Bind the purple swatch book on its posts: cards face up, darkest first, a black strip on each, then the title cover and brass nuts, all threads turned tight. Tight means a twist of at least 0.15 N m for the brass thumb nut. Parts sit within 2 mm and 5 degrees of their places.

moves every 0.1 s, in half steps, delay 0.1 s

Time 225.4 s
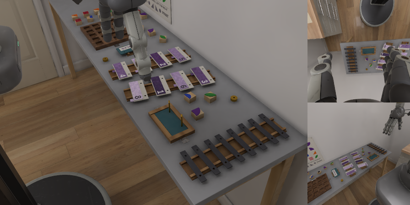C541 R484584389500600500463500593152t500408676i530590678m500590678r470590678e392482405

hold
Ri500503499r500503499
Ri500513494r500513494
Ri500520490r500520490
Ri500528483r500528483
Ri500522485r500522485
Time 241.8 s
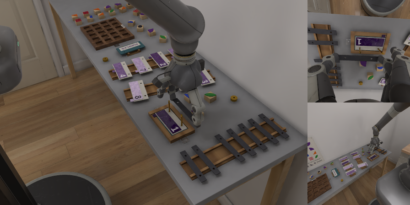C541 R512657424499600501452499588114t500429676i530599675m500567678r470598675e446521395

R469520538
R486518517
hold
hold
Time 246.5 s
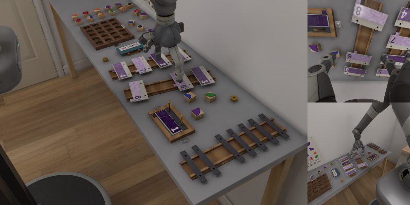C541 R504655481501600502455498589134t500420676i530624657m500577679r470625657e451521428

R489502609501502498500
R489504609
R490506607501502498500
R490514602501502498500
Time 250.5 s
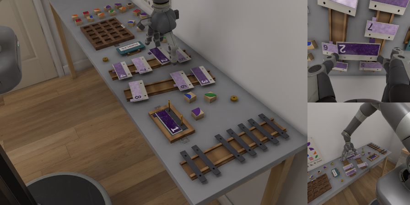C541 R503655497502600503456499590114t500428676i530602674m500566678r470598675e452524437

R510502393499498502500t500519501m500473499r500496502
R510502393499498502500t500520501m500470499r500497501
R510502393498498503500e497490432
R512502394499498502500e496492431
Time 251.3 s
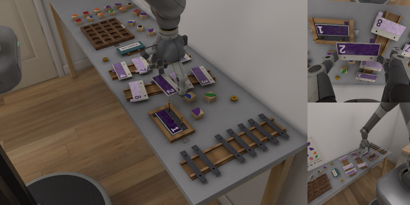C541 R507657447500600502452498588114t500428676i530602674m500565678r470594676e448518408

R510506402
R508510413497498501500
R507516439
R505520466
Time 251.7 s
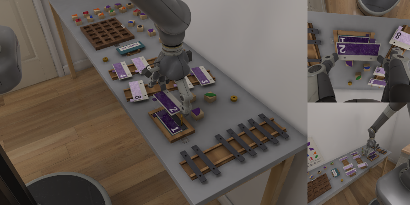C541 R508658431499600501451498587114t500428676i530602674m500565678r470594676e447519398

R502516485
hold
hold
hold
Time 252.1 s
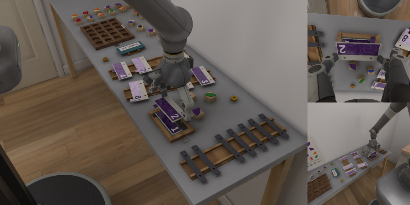C541 R508661429499600501451499587114t500428676i530602674m500565678r470594676e447520398

R500502500502502501500
R500504500502504501500
R500508500
R499514502
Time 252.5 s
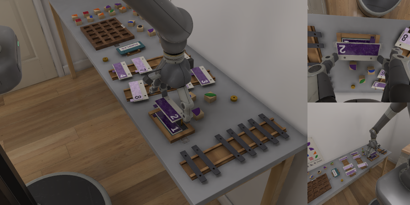C541 R508661429499600502453498588114t500428676i530602674m500565678r470594676e448521397

R500516500
R500512500
R500506500
hold
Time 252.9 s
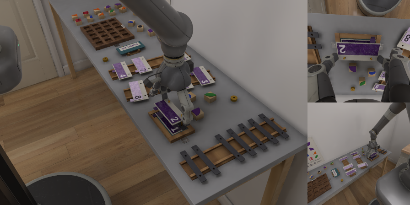C541 R508664429499600502453498588114t500428676i530602674m500565678r470594676e449523398

hold
R500502500
hold
hold
hold
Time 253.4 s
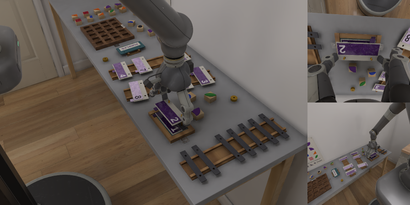C541 R508665429499600502453498588114t500428676i530602674m500565678r470594676e449523398

hold
R500516500
R500530500
R500534500
R500526500501500498500
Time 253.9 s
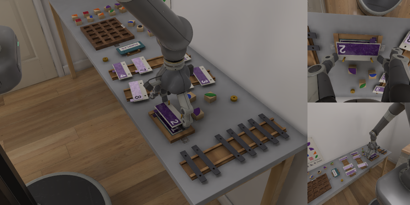C541 R508669429499600502453498588114t500428676i530602674m500565678r470594676e451526398

R500514500
hold
hold
Rt500516501i500505497m500477500
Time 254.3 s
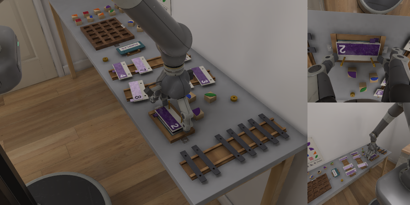C541 R509671429500600502453498588114t500428676i530602674m500565678r470594676e452527398

Rt500505501i500502499m500492501
Rt500499500i500501500m500501500
Rt500498500m500502500
Rt500497500m500503500
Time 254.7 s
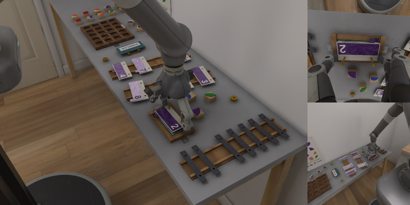C541 R509671429500600502453498588118t500427676i530602674m500568678r470594676e452527398

Rt500496501i500498501m500503500
Rt500491501i500511493m500510500r500515492
Rt500494500i500517489m500509500r500517491
Rt500497500r500517490
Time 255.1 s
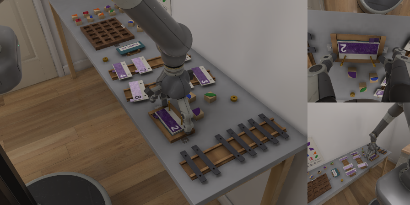C541 R509672429499600502453498588133t500419676i530611669m500576679r470605671e452527398

Ri500511491r500516489
Ri500508493r500514490
Ri500505496r500510492
Rt500501499i500505496r500505496
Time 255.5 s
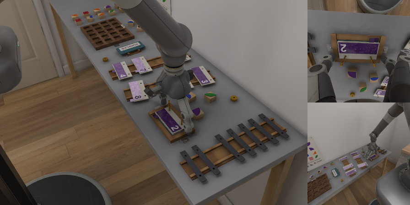C541 R509672429499600502453498588135t500419676i530620662m500578679r470623659e452527398

Ri500505496r500502498
R500496500r500504496
R500478500r500503497
R500458500r500503497
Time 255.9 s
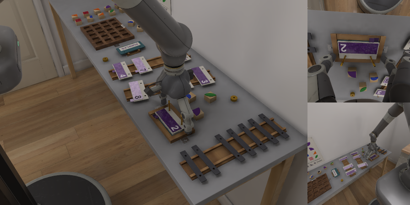C541 R509670429499600502453498588134t500420676i530624658m500578679r470622659e451526398

R499434497i500501499r500504496
R504422489
R519440458
R533470429e489506459
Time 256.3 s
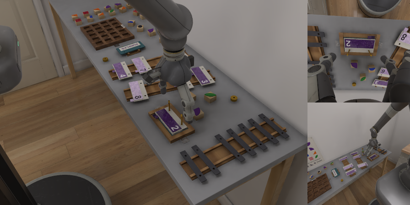C541 R510655425500600502452498588134t500420676i530625657m500578679r470622659e445518395

R540492413e497522452
R542502409499498502500
R540504413
R542506414
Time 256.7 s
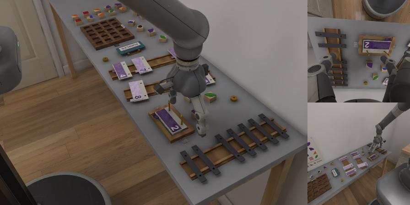C541 R520655404499600502452498587134t500420676i530625657m500578679r470622659e445524386

R542514414
R538524416
R530538434498498499500
R521550455
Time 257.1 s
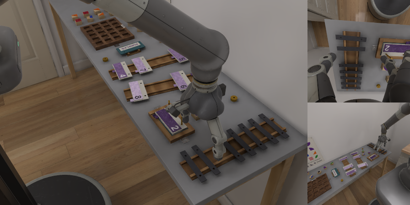C541 R527661387498600502451498587135t500420676i530625657m500578679r470622659e448533380

R510548478
R504536493
R500516500
R499504502
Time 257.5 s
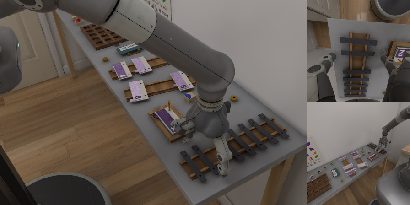C541 R528668385499600501451498587135t500420676i530625657m500578679r470622659e450540379

hold
hold
R499518502t500502501m500499500r500503498
R499534502500498500500t500506502i500497503m500492502r500501499
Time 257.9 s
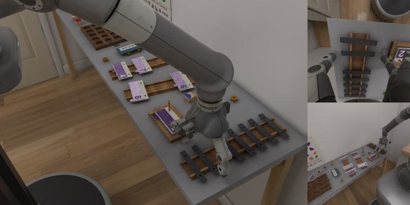C541 R528669385499600501451499587134t500420676i530625657m500578679r470623659e450540379

R499534502t500502500i500499500m500498500r500502498
R499526502t500506501i500497503m500491501r500498502
Rt500498499i500501499m500502498r500501499
R500504500t500502500i500502498m500497500r500499501
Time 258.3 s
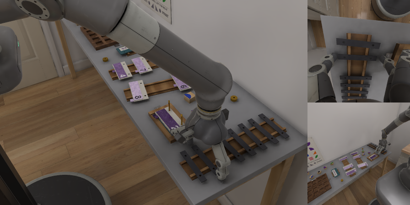C541 R528675386499600501450498587123t500425677i530621661m500571679r470623658e452544379

Rt500497499i500504496m500505499r500501499
Ri500504496r500503497
Rt500504499i500504496m500498499r500503497
Rt500506500m500490500
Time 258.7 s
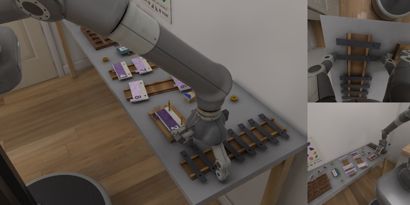C541 R528675386499600501450498587127t500423676i530621660m500574678r470622659e452544379

Rt500506500
Rm500495500
Rt500501501i500504496
Rt500506501i500501499m500489501r500500499
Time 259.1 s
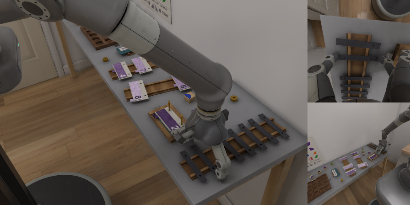C541 R528675386499600501450498587117t500427676i530620661m500568678r470622660e452544379

Rt500512502i500497502m500481501r500496503
Rt500513502i500494505m500480501r500493506
R500498500t500516501i500494505m500478500r500494505
R500484500i500495503r500495503
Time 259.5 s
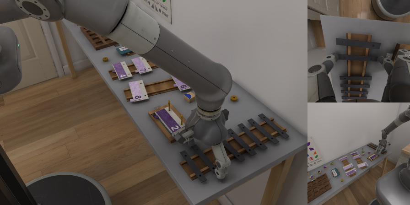C541 R528675386499600501450499587114t500428676i530613667m500566678r470613666e452544379

R499466502i500496503r500496503
R497440505i500496502r500498502
R491422516i500495503e475448500
R480428544i500498501
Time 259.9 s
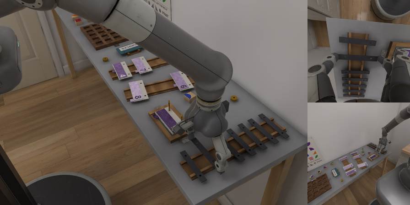C541 R527663387499600501450499587114t500429676i530605672m500566678r470608670e448535379

R467448571r500498501
R460474590i500506496r500496502
R455494596
R453504595502502501500t500514501r500495502
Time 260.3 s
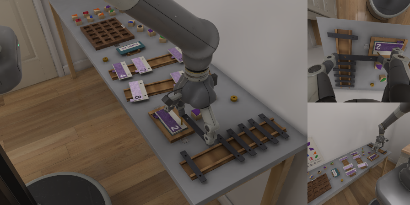C541 R519656405499600501450499587114t500429676i530603674m500566678r470604672e445524386

R456504594m500477500r500495503
R458506591r500495503
R463512582r500495502
R473518556500500500500r500498501
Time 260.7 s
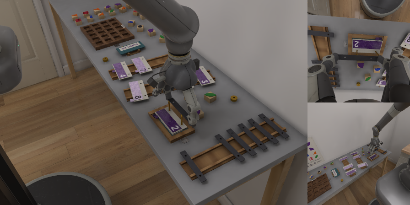C541 R509658427499600501451499587114t500428676i530603674m500566678r470598675e446520395

R485522531r500498500
R493514512m500478500r500497501
R498504503
hold
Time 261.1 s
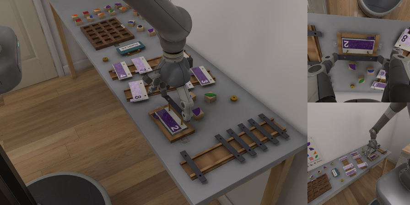C541 R508661429499600501451499587114t500428676i530603674m500566678r470595676e447520398

hold
R501502498
R501506498502500501500
R501510498
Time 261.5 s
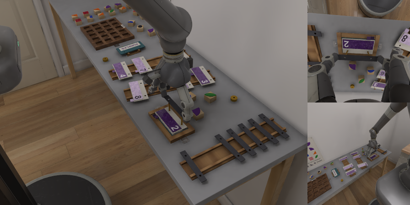C541 R508661429499600502451498587114t500428676i530603674m500566678r470595676e447521397

R500514500
R499514502
R499512502
R500508500
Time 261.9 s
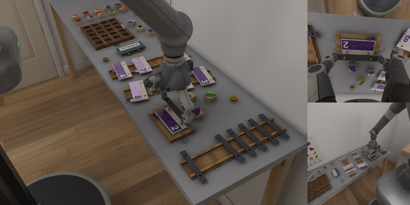C541 R508664429499600502451498587114t500428676i530603674m500566678r470595676e449523397

hold
hold
R498500499
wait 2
R501502498
hold
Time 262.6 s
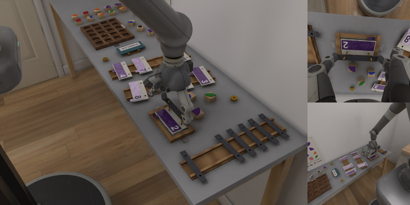C541 R508664429499600502451498587114t500428676i530603674m500566678r470595676e449523397

R498502499
R500500500500498500500
R500500500
hold
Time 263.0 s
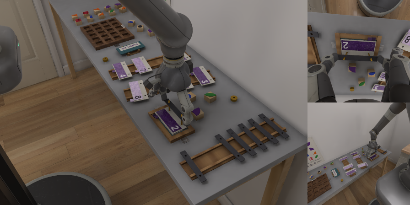C541 R508664429499600502450498587114t500428676i530603674m500566678r470595676e449523397

hold
hold
R500516500
R500530500
R500534500
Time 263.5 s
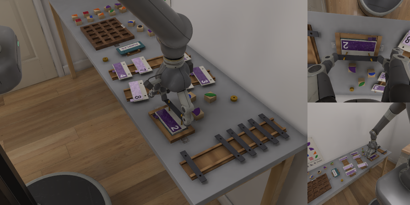C541 R508667429499600502450498587114t500428676i530603674m500566678r470595676e450525397

R500528500
R499514502
hold
hold
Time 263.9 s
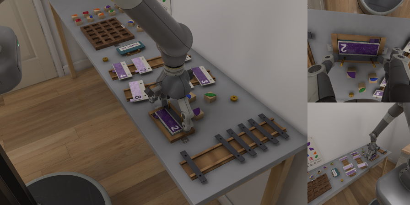C541 R508671429499600502450498587114t500428676i530603674m500566678r470595676e452527398

hold
Rt500507501i500503498m500489501
Rt500499500i500501500m500500501
Rt500499500m500502500
Rt500497500m500503500
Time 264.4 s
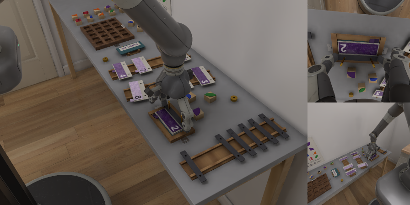C541 R508671429499600502450498587117t500427676i530603674m500567679r470595676e452527398

Rt500496501m500503500
Rt500493501i500506496m500509500r500509496
Rt500493501i500513491m500509500r500519490
Rt500496500i500516488r500523486
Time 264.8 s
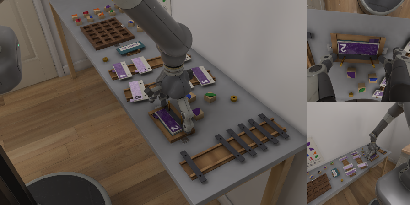C541 R508672429499600502450498587132t500420676i530608670m500575679r470603673e452527398

R500486500t500498500i500514489r500518487
R500464500t500499499i500510492
R504438505500502500500t500500499i500506495r500507494
R508418514500504500500t500502500i500503497r500505496e471458498
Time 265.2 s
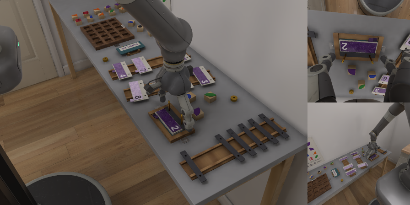C541 R509662430499600502451498587136t500418676i530624658m500577679r470622659e449523398

R519428539500504500500t500502500i500501499
R537462569500506500500i500503497
R549492592500508500500
R552504599500510500500
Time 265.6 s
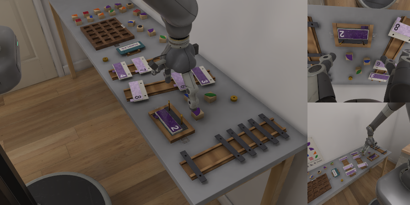C541 R516654443500600502455498589134t500420676i530622659m500578679r470624657e450522405

R550502598501510498500
R550502595501510498500
R551504596499508497500
R551504596499508497500
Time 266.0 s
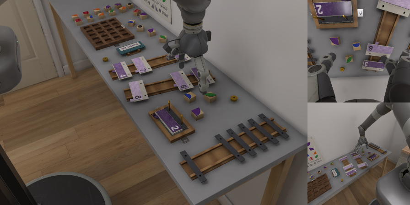C541 R528655464500600502462498592134t500420676i530622659m500578679r470624657e457531419

R550504595502508497500
R550510595502508497500
R546526586500508496500
R538546570499508497500
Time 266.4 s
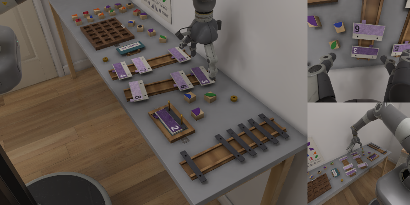C541 R539658484501600502468498595134t500420676i530622659m500578679r470624657e462545436

R525552544499506497500
R512548519502504497500
R503532502
R499512497501500498500
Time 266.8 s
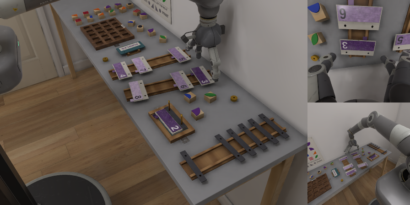C541 R542668491502600503471498596134t500420676i530622659m500578679r470624657e464557442

hold
R500500500
R501500498
R501508498t500501500i500502498m500499500
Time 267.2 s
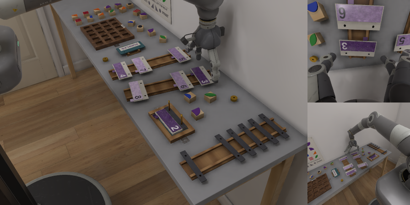C541 R542668491503600502471498596134t500420676i530622659m500578679r470624657e464556442

R499524502500498500500t500506501i500501499m500492501r500498502
R499534502t500502500i500503498m500498500r500500499
R500532500t500507501i500501499m500491501r500498502
R500520500t500499499i500503497m500503499r500501499
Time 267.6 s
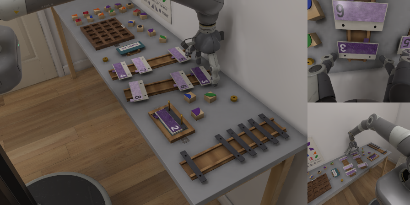C541 R542674491502600502470498595123t500424677i530622659m500571679r470621660e465561443

Rr500504496
Rt500497499r500503497
Rr500503497
Rr500504496
Rt500507500m500492500r500503497
